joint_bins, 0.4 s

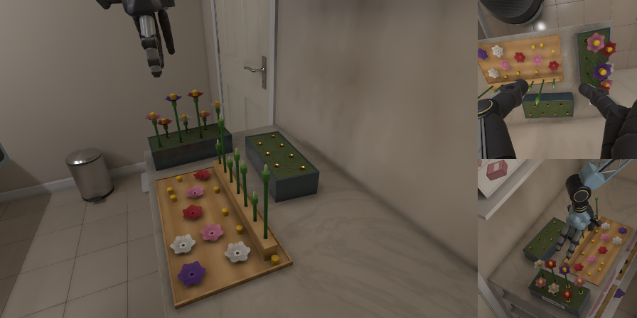R joints -34 20 18 108 -8 53 -35, 456 449 367, 0 0 -100, 0 100 0, 82, tips 0 -60 176, 30 125 157, 0 46 178, -30 125 157. Torso joints 591. Camera 543 -266 479, 13 85 -51, 98 -18 -5

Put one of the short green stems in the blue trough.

129 121 129 121 131 142 126 86 128 137 128 128 128 128 128 117 128 128 128 128 101
